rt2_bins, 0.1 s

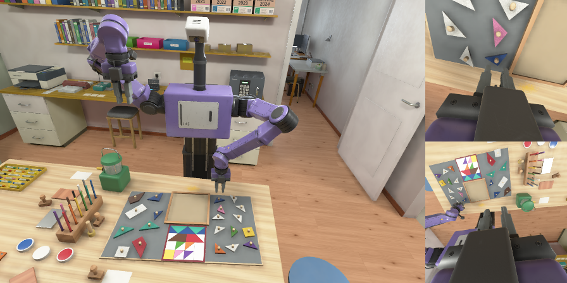R 428 -232 628, 0 0 -100, 0 -100 0, 23. L 270 126 93, 0 0 -100, 5 -100 0, 23. Base. Camera 1161 67 907, -86 1 -51, -1 100 4

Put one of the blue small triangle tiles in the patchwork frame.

0 129 129 105 128 128 128 193 128 128 126 128 128 128 192 128 128 128
